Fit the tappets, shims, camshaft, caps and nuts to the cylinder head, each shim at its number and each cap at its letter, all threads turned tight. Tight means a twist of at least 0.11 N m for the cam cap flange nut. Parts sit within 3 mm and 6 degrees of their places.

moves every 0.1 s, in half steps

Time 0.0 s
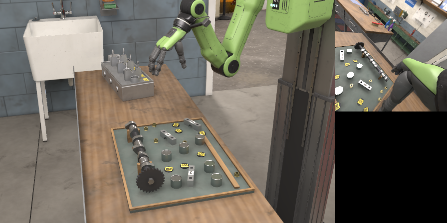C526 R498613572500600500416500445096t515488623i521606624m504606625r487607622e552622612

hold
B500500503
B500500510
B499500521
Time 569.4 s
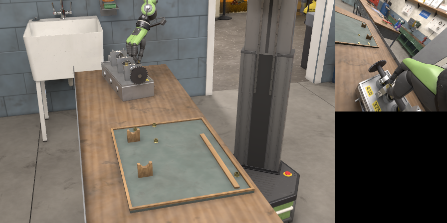C526 R463635669499600499440498420002t513534624i517557625m507545569r489542562e487528731

Rt503499500i499501500
Rt503496500i499504500
Rt502496500i499504500
Rt497497500i502503500
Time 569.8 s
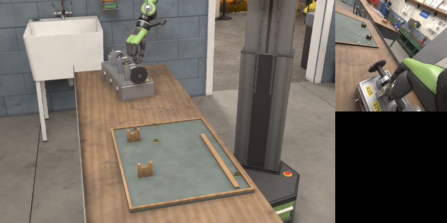C526 R463635669499600499440498420006t516532624i516560625m507545569r489542562e487528731

Rt491500500i507500500
Rt488504500i511497500
Rt490506500i510495500
Rt496507499i504494499
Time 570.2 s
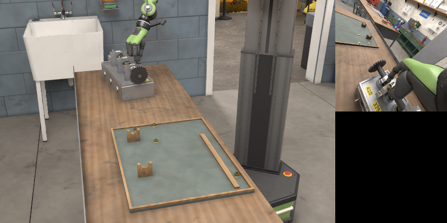C526 R463635669499600499439498420004t505533624i526559626m507545569r489542562e487528731

Rt503508499i499492499
Rt507509499i495490498
Rt508506500i496493499
hold
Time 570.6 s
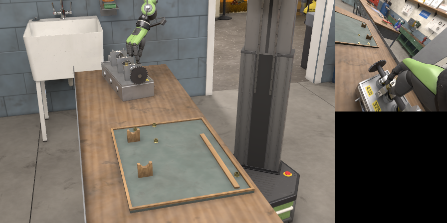C526 R463635669499600499440498420000t506539624i525553626m507545569r489542562e487528731

Rt508504499i497495498
Rt508505498i497495497
Rt509505498i496495497
Ri496495497
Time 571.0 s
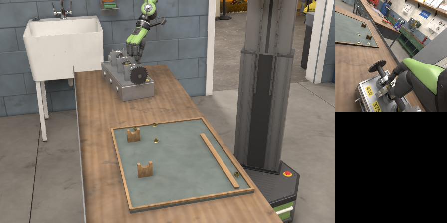C526 R463635669499600499440498420000t508536624i522555625m507545569r489542562e487528731

Rt509507497i496494497
Ri496493497
Rt508508497
Rt504500500i498500500
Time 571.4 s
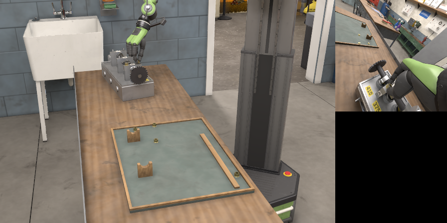C526 R463635669499600499440498420002t514534624i516558625m507545569r489542562e487528731

Rt503497500i500503500
Rt502496500i500504500
Rt499497500i501503500
Rt494499500i505501500
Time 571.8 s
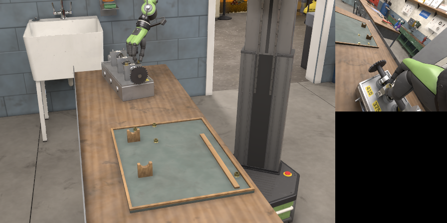C526 R463635669499600499440498420008t516531624i516561625m507545569r489542562e487528731

Rt489502500i509498500
Rt488505500i510495500
Rt493506500i507494500
Rt500508499i501493499
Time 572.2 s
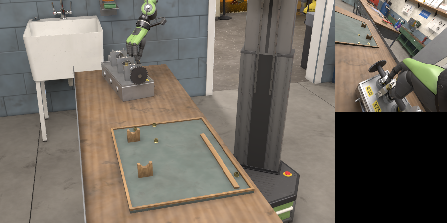C526 R463635669499600499439498420002t504534624i527558626m507545569r489542562e487528731

Rt506509499i496491498
Rt508509498i495491497
Rt507505499i496495498
Rt507505499
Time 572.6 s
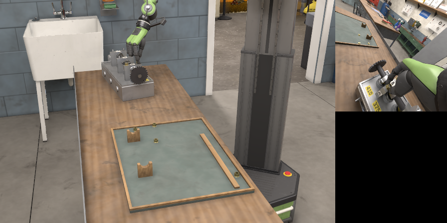C526 R463635669499600499440498420000t506539624i524553625m507545569r489542562e487528731

Rt508504499
Rt508505499i497495498
Rt509506498i496495497
Rt509506498
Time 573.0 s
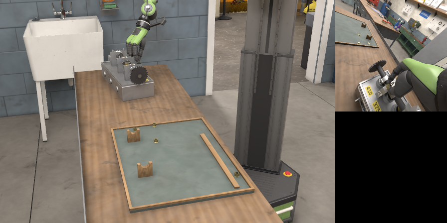C526 R463635669499600499440498420000t509536624i521556626m507545569r489542562e487528731

Rt509507497i496493497
hold
hold
Rt503499500i499501500
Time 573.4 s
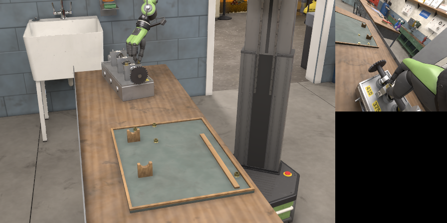C526 R463635669499600499440498420002t514534624i516558625m507545569r489542562e487528731

Rt502496500i499504500
Rt501496500i500504500
Rt496497500i503503500
Rt491501500i508499500
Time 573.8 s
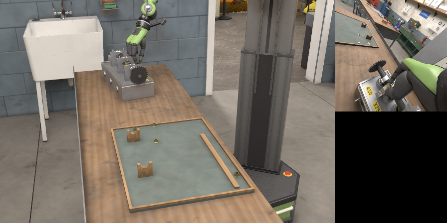C526 R463635669499600499439498420008t515531624i516562625m507545569r489542562e487528731

Rt489504500i511496500
Rt491507500i508494500
Rt497507499i503494499
Rt504508499i498492498
